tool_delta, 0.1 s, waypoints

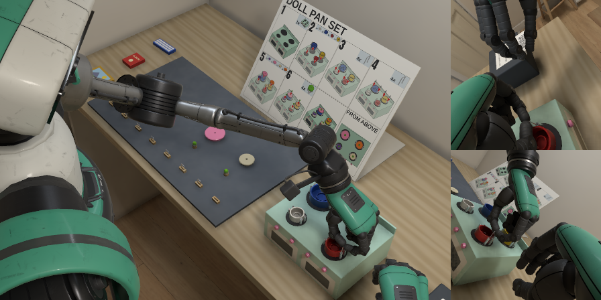R 273 892 536, 4 86 50, 7 -50 86, 12, tips 15 33 124, 21 60 125, 4 61 125, -12 61 122, -28 63 109. L 232 921 641, 0 100 -3, -73 2 68, 0, tips 17 -39 106, 19 -52 108, 6 -43 71, -10 -40 63, -21 -39 57. Base. Camera 1029, 0 71 70, 100 0 0

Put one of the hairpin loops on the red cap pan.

R500499500t500500500i500500500m500500500r500500500l500501500 L501500503t500499500i500501500m500500500r500500501l501500502 B500500500
